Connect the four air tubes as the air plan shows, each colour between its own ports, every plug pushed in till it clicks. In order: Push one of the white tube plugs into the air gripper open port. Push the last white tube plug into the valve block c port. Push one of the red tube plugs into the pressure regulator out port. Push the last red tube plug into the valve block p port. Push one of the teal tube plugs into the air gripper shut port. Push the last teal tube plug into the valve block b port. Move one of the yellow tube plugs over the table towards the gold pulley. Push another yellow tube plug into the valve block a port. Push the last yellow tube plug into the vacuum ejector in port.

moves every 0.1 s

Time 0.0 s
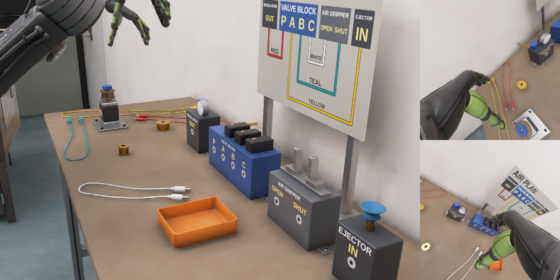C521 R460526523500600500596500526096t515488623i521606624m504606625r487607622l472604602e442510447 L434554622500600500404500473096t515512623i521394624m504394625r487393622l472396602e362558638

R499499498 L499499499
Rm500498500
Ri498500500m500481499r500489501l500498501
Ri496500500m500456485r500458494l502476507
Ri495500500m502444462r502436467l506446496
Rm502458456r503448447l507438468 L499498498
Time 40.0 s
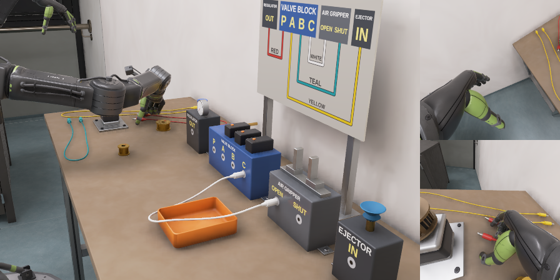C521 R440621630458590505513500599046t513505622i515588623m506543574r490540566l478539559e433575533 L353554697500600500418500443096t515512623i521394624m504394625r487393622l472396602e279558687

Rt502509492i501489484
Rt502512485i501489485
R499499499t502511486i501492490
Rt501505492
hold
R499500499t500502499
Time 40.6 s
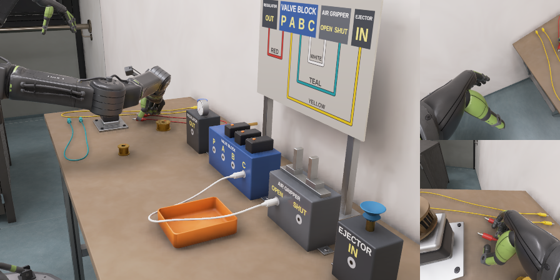C521 R439621630458591505513500599026t516518607i516575608m506543574r490540566l478539559e433575533 L353554697500600500418500443096t515512623i521394624m504394625r487393622l472396602e279558687

R498503499t500504499i500497499m500500499r500500499l501500499
R496507498t501505499i501495500m500500501r500500501l501500500
R497508498r500500501
R499507499i501496501m500500501r500500501
R499505499i500496500
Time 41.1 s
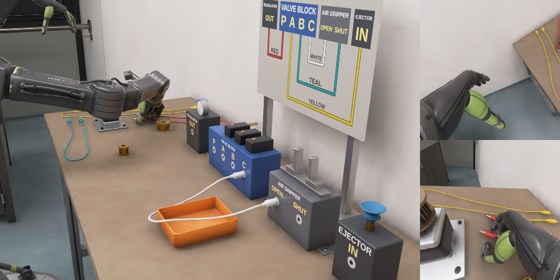C521 R439625630458591505513500599018t517523606i517570608m506543575r490540567l479539559e433577532 L353554697500600500418500443096t515512623i521394624m504394625r487393622l472396602e279558687

R499504499t500502500
Rt500503500
Rt500501500
Rt499502500i500497499m500500499r500500499
Rt500504499i501495498m500500497r500500497l500500497
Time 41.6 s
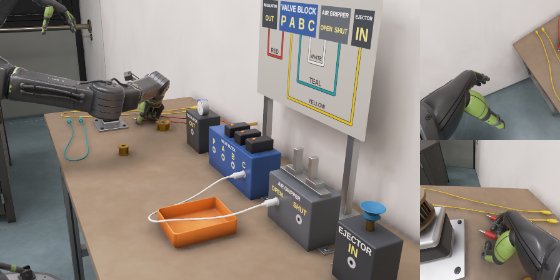C521 R439625630458591506513500599014t518525605i517566607m506543574r490540566l479539559e433577533 L353554697500600500418500443096t515512623i521394624m504394625r487393622l472396602e279558687

Rt500505499i501494498
Rt500505499i501495499m500500497r500500497
Rt500504500i501496500m500500497r500500497l501500498
Rt499504500i500497500m500500497r500500497l501501498
Rt499504500i500497500m500500497r500500497l501501498
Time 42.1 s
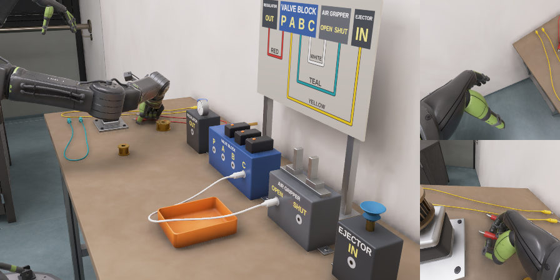C521 R439625630458591505513500599004t518532604i519559606m507543569r490540561l479540555e433577533 L353554697500600500418500443096t515512623i521394624m504394625r487393622l472396602e279558687

Rt500504500i500496500m500500497r500500497l500500498
Rt500504500m500500497l500500498
R500497498t500504499i501495499m500500497r500501497l500500498
R499492498t500504499m500500497l500501498
R499482499m500501498
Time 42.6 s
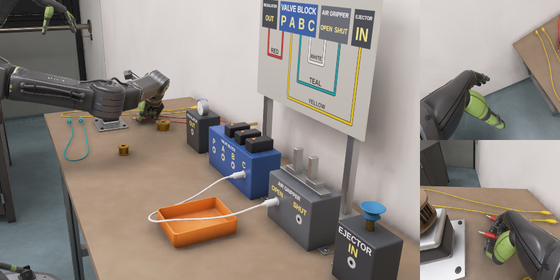C521 R438623630458591505513500599002t518534605i519558607m507543564r490541558l479541552e433577532 L353554697500600500418500443096t515512623i521394624m504394625r487393622l472396602e279558687

R500475499t500501500i500497499r500501499l500501499
R500475498m500501501r499502500l500500501
R500480498m500500502r499501501
R500488499
Rm500500502r500500501l501500501
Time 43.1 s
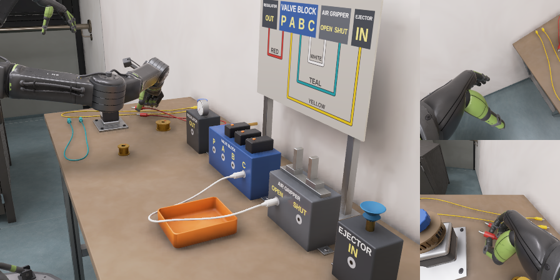C521 R439614630458591505513500599002t518534606i518558607m507544565r490542558l478541553e434572532 L353554697500600500418500443096t515512623i521394624m504394625r487393622l472396602e279558687

R499498499
hold
hold
R500490499500499498500t500502498r500500501
R500478499500497496500t500505497i501494497m500500499r500500499
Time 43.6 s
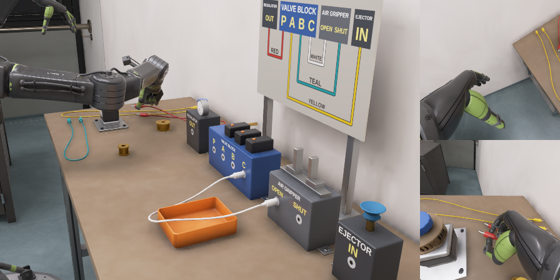C521 R439611630460591505511500599002t518534606i518558607m507544566r490542559l479541553e434571532 L353554697500600500418500443096t515512623i521394624m504394625r487393622l472396602e279558687

R499462499499494494500m500500498l500500499
R498450499498491492500t500505498i501493497r500501498l500500498
R498442498498488489500t500506497i501493497m500501498r500501498
R499440495498486487500t500505498r500501498l500501499
R501450489498484484500t500506497
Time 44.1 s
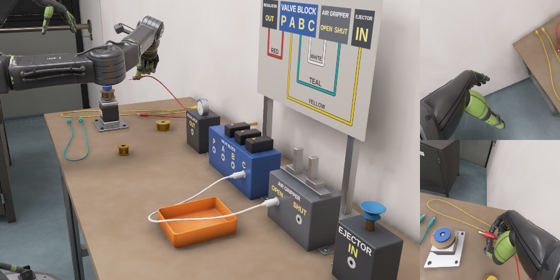C521 R439583629478598496491503600002t517534606i518557607m507545564r490543556l478542551e434555536 L353554697500600500418500443096t515512623i521394624m504394625r487393622l472396602e279558687

R503465482497482481500t501508496i502492496m500500499
R504482477497480480500t501509495i502491495
R505493474497480481500t501511495i502489495
R506499474496480481500t502512494i502488493
R505500474496479482500t502513493i502487492
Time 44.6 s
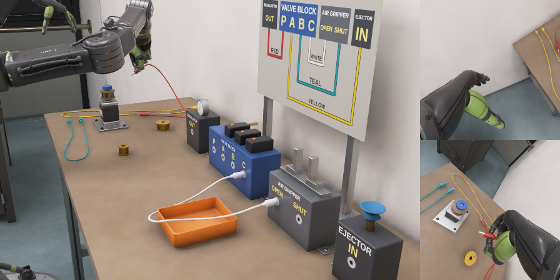C521 R443577616519598489459518589002t517534606i518557607m507545563r490543556l478542551e434546532 L353554697500600500418500443096t515512623i521394624m504394625r487393622l472396602e279558687

R504499475495478483500
R504500476494478484500t501512493i502489493
R504500478493478485500t501513493i501487492
R505500478492478486500t501512494i501489493
R504500479492477486500t502511495i502490494l500500499
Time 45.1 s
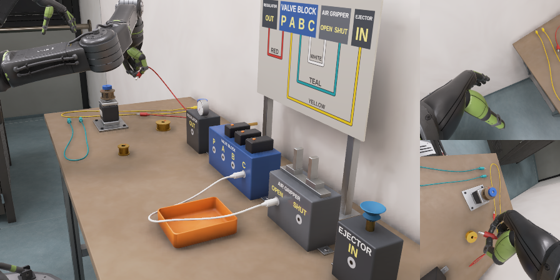C521 R447577604550586492435544562002t517534606i518557607m507545563r490543556l478542551e435544525 L353554697500600500418500443096t515512623i521394624m504394625r487393622l472396602e279558687

R504500480491477487500t501506497i500493497r500500499
R504500480491477487500t501505497i501494497
R504500480491477488500
R505500479490477488500
R505501479489477489500
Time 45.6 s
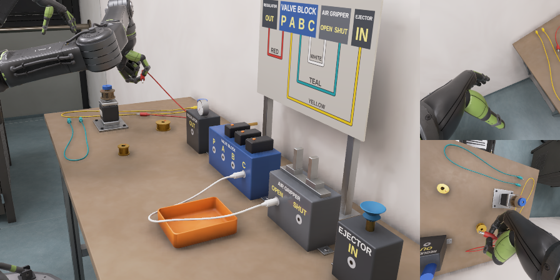C521 R450577594570571506430568521002t518534606i518557608m507545563r490543555l478542550e435542519 L353554697500600500418500443096t515512623i521394624m504394625r487393622l472396602e279558687

R505500479489477490500
R505500479488477492500
R506500479486477493500
R506500479486477494500
R507499479486477494500
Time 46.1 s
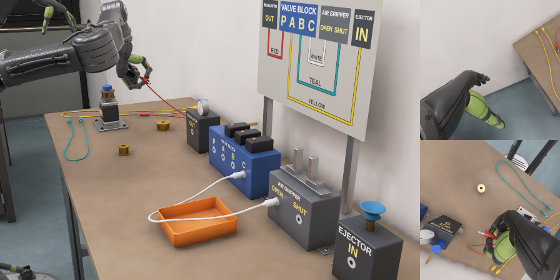C521 R454577584574564522442577474002t518534606i518557608m507545563r490543555l478542550e434541513 L353554697500600500418500443096t515512623i521394624m504394625r487393622l472396602e279558687

R506499479485477494500
R506499480484477495500e496488488
R507498480484477495500e495487487
R507498479484477496500t501507497i501493496e495489485
R507499478484478497500t501508496i502491495e494489485
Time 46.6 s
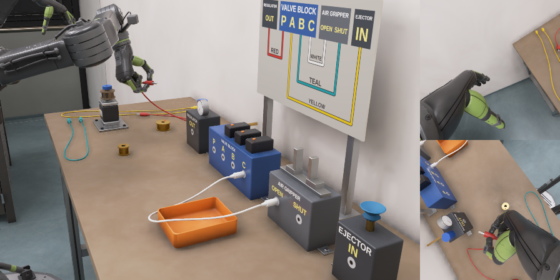C521 R457577574567566535470567432002t518534606i518557608m507545563r490543555l478542550e432537505 L353554697500600500418500443096t515512623i521394624m504394625r487393622l472396602e279558687

R508498477483479498500t501510495i502490494e493486486
R508498477482479500500t501511494i502489493e493487487
R509497477481479501500t502513493i503488492e492486489
R509498477481480502500i503487492e492487490
R509500477480481502500
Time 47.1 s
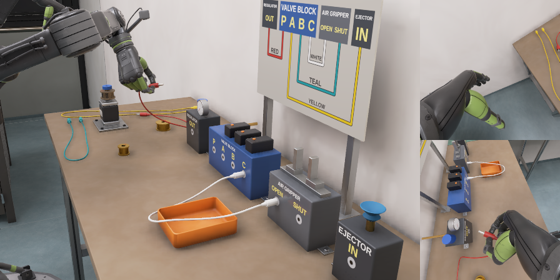C521 R461577563554577535499542409002t518534606i518557607m507545563r490543555l478542550e428530498 L353554697500600500418500443096t515512623i521394624m504394625r487393622l472396602e279558687

R508504479480481502500
R507516482482482502500
R506528485484484502500
R504537490487487501500t501511494i502489493
R501542495490490501500t501510495i502490494
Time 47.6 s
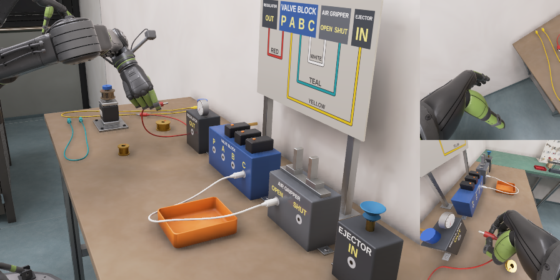C521 R465592554541588523530510405002t518534606i518557607m507545563r490543555l478542550e428534495 L353554697500600500418500443096t515512623i521394624m504394625r487393622l472396602e279558687

R500543497492492501500t500505498i501494497
R500543498493493500500
R503539500495494500500t500506497
R507531503496496501500t501506497
R512517504497498500500t501508496i502492496
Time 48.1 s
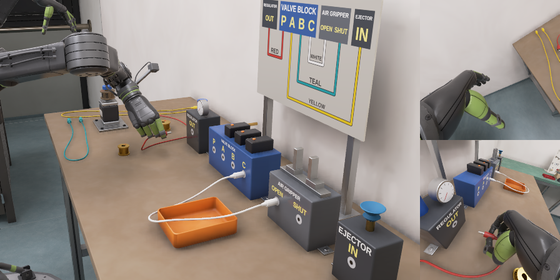C521 R467612554538591516540500408002t518534606i518557608m507545563r490543555l478542550e432542500 L353554697500600500418500443096t515512623i521394624m504394625r487393622l472396602e279558687

R514505505499499500500t501509496i502491495
R509500503t501508496i502492495
Rt501506497i501494496
Ri500494497
hold
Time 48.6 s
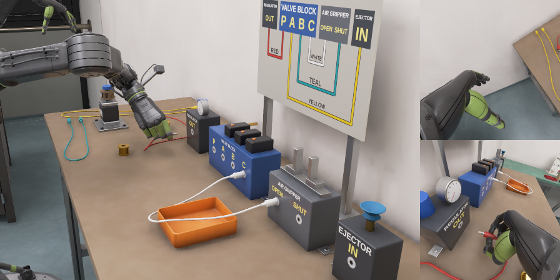C521 R470613556538591516540500408002t518534606i519557607m507545563r490543555l478542550e433542503 L353554697500600500418500443096t515512623i521394624m504394625r487393622l472396602e279558687

R501499500
R506499503500501501500
R512498505499503503500
R515498506499503503500
R516499507499502502500
